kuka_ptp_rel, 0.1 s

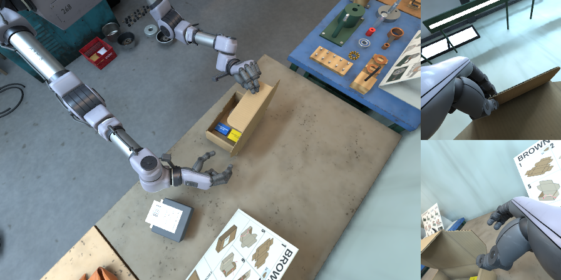R joints 53 8 40 76 -51 -1, 775 -158 175, 17 93 -33, 99 -14 9, 61, tips 15 9 124, 24 85 126, 5 85 125, -11 40 66, -27 38 60. L joints 28 3 73 129 -29 -119, 734 105 229, 90 -41 -17, -15 9 -98, 0, tips 14 -37 123, 21 -50 124, 5 -50 123, -12 -43 56, -28 -40 50. Torso joints 445. Base. Camera 866 -289 802, -24 26 -93, 81 58 -5

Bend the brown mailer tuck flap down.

R: PTP_REL {A1 0.10, A2 -0.02, A3 -0.16, A4 0.05, A5 0.02, A6 -0.10}
R: GRIP(60.5)
L: PTP_REL {A1 -0.43, A2 -0.32, A3 0.83, A4 -3.06, A5 1.14, A6 3.08}
